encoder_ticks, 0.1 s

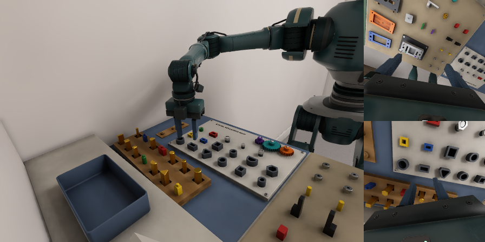R joints 84 65 -89 81 -91 86 5, 487 -437 84, -2 0 -100, -19 98 1, 44. L joints 107 22 -90 74 -77 100 -126, 523 98 271, 0 0 -100, 0 -100 0, 110. Torso joints 412. Base. Camera 959 -111 420, -72 -53 -44, -56 83 -8
3001,2787,1031,2970,1008,3022,2105,44,3264,2293,1021,2891,1177,3184,611,110,412,0,0,2048

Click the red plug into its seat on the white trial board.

2999,2716,1041,2765,1008,3024,2185,44,3263,2293,1021,2891,1178,3184,611,110,412,0,0,2048
